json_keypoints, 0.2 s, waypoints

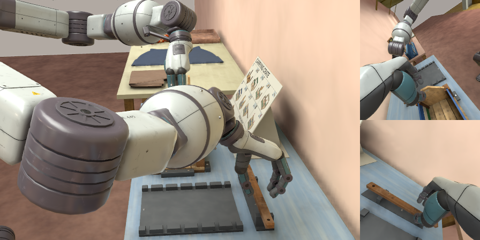R 790 -283 81, 5 -2 -100, 97 -25 6, 34, tips 22 31 153, 30 85 155, 5 85 154. L 667 10 224, -3 -5 -100, 22 97 -6, 23, tips 22 -36 153, 30 -80 155, 6 -79 155. Base. Camera 353 -1053 623, 27 88 -38, 95 -30 -3
{"right": {"points": [783.4, -281.0, 200.4, 764.0, -276.5, 79.1, 815.8, -290.1, 82.1], "thumb": [21.6, 31.0, 153.1], "index": [29.9, 85.0, 154.8], "middle": [5.4, 85.2, 154.3]}, "left": {"points": [670.6, 15.9, 343.8, 671.9, 30.4, 222.8, 662.4, -11.3, 225.3], "thumb": [21.9, -36.1, 153.2], "index": [29.7, -79.9, 154.7], "middle": [5.7, -78.8, 154.5]}, "base": [0.0, 0.0, 0.000]}

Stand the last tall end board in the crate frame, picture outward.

{"right": {"points": [783.4, -280.5, 200.6, 763.9, -276.0, 79.3, 815.8, -289.7, 82.4], "thumb": [21.5, 31.1, 153.1], "index": [29.9, 84.3, 154.8]}, "left": {"points": [685.2, 53.8, 344.8, 684.5, 68.1, 223.8, 680.9, 25.9, 226.3], "thumb": [21.9, -36.5, 153.3], "index": [29.7, -80.1, 154.2], "middle": [5.7, -78.9, 154.5]}}
